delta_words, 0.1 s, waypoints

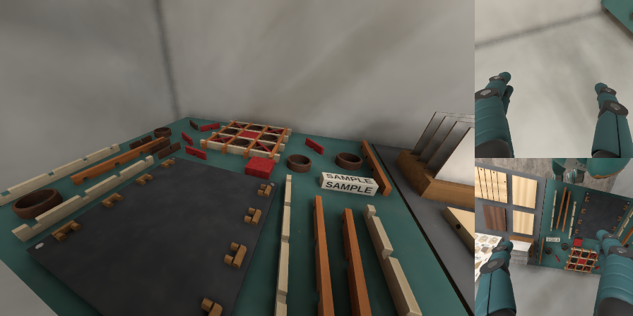R 184 -202 91, 0 100 0, -99 0 17, 126, tips 0 -75 146, 12 74 147, -12 74 147. L -268 -291 423, -41 39 83, -15 86 -48, 126, tips 0 75 145, 12 -74 147, -12 -74 147. Base. Head 10 30. Camera 1059, 0 50 87, 100 0 0

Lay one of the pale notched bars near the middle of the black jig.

R right 0 L left 11 down 47 near 9 tipnear 12 cw 4 tipleft 1 B500500500 E500498
